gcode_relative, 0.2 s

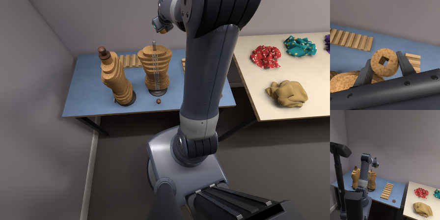R 637 -78 437, 66 -10 -74, 15 -95 27, 51. Base. Camera -1 133 876, 40 -14 -91, -33 -94 0

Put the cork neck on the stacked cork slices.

G91 G1 X-23.3 Y28.7 Z17.1 A5.1 B0.1 C5.0 S41.2
